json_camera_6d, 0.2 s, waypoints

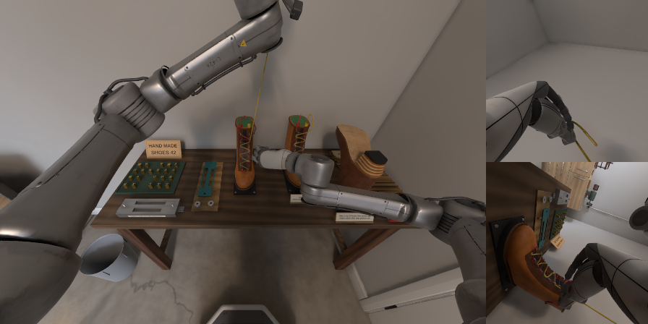R 81 -38 641, -10 -40 91, -99 7 -7, 3, tips 17 37 122, 18 65 124, 7 47 80, -11 44 72. L 111 -469 385, 18 -48 86, -42 75 51, 0, tips 17 -39 126, 21 -52 122, 7 -49 67, -12 -47 60. Base. Head 0 42. Camera 612, 0 -74 -67
{"right": {"position": [0.081, -0.038, 0.641], "rotation": [0.037, 0.912, 0.408, -0.995, 0.073, -0.072], "gripper": 0.003, "thumb": [0.017, 0.037, 0.122], "index": [0.018, 0.065, 0.124], "middle": [0.007, 0.047, 0.080], "ring": [-0.011, 0.044, 0.072]}, "left": {"position": [0.111, -0.469, 0.385], "rotation": [0.889, 0.454, 0.068, -0.423, 0.752, 0.506], "gripper": 0.000, "thumb": [0.017, -0.039, 0.126], "index": [0.021, -0.052, 0.122], "middle": [0.007, -0.049, 0.067], "ring": [-0.012, -0.047, 0.060]}, "base": [0.000, 0.000, 0.000], "head": [0.000, 0.732]}

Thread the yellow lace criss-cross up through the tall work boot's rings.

{"right": {"position": [0.082, -0.040, 0.640], "rotation": [0.037, 0.912, 0.409, -0.995, 0.073, -0.072], "gripper": 0.002, "thumb": [0.018, 0.037, 0.122], "index": [0.018, 0.064, 0.124], "middle": [0.007, 0.047, 0.080], "ring": [-0.011, 0.044, 0.071]}, "left": {"position": [0.113, -0.475, 0.379], "rotation": [0.888, 0.455, 0.068, -0.423, 0.750, 0.507], "gripper": 0.000, "thumb": [0.020, -0.055, 0.119], "index": [0.022, -0.047, 0.119], "middle": [0.007, -0.048, 0.068], "ring": [-0.012, -0.047, 0.060]}, "base": [0.000, 0.000, 0.000], "head": [-0.001, 0.732]}
